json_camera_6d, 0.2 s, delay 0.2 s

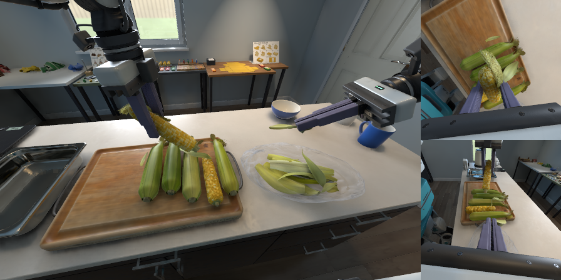R 236 -41 378, -85 34 41, 12 -64 76, 3. L -139 -34 382, 10 72 68, 16 -69 71, 39. Base. Head -12 41. Camera 452, 0 -75 -66
{"right": {"position": [0.236, -0.041, 0.378], "rotation": [-0.519, -0.695, -0.498, 0.119, -0.636, 0.763], "gripper": 0.003}, "left": {"position": [-0.139, -0.034, 0.382], "rotation": [-0.982, -0.043, 0.183, 0.162, -0.690, 0.706], "gripper": 0.039}, "base": [0.000, 0.000, 0.000], "head": [-0.208, 0.716]}

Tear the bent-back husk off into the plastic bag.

{"right": {"position": [0.238, -0.041, 0.379], "rotation": [-0.517, -0.697, -0.498, 0.119, -0.634, 0.764], "gripper": 0.000}, "left": {"position": [-0.138, -0.034, 0.383], "rotation": [-0.982, -0.042, 0.184, 0.162, -0.688, 0.708], "gripper": 0.000}, "base": [0.000, 0.000, 0.000], "head": [-0.210, 0.716]}
